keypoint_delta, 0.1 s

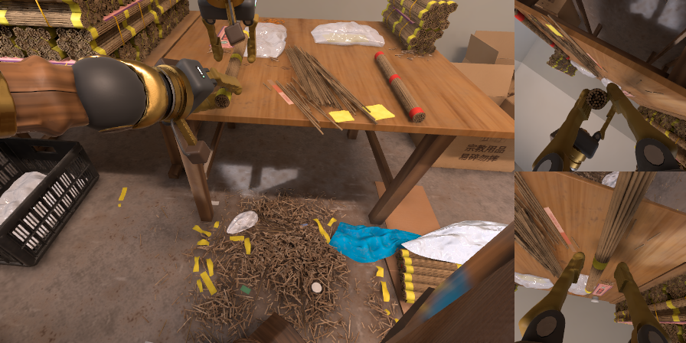R -42 193 533, 3 90 43, -100 0 8, 50. L -52 214 403, 46 40 79, -70 71 5, 23. Head -40 44. Camera 297, 1 70 71, 100 -1 0

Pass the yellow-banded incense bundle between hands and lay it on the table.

R500512505501498502501499502 L500500500516483499484515501
